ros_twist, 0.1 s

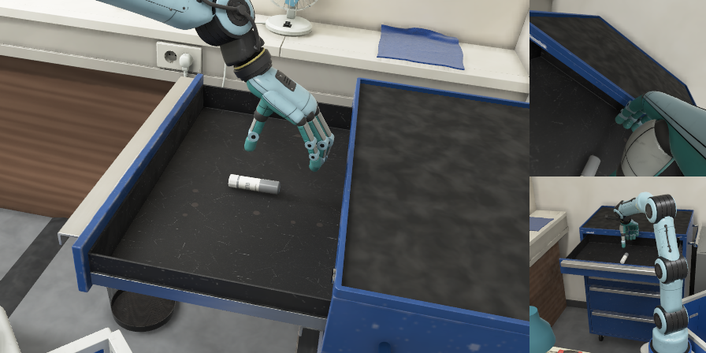R 113 -619 103, 1 1 -100, -71 -71 -1, 101, tips 18 -9 148, 25 110 150, 5 111 149, -15 111 145, -33 114 126. Camera -533 -78 612, 65 -51 -56, -57 -82 8

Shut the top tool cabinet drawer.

twist: {linear: {x: 0.161, y: 0.169, z: 0.003}, angular: {x: 0.00, y: 0.00, z: 0.00}}
gripper: {position: 0.092}
thumb: {thumb_x: 0.000, thumb_y: 0.000, thumb_z: 0.000}
index: {index_x: 0.000, index_y: -0.034, index_z: -0.005}
middle: {middle_x: 0.000, middle_y: -0.035, middle_z: 0.000}
ring: {ring_x: 0.000, ring_y: -0.038, ring_z: 0.000}
little: {little_x: 0.005, little_y: -0.032, little_z: 0.010}
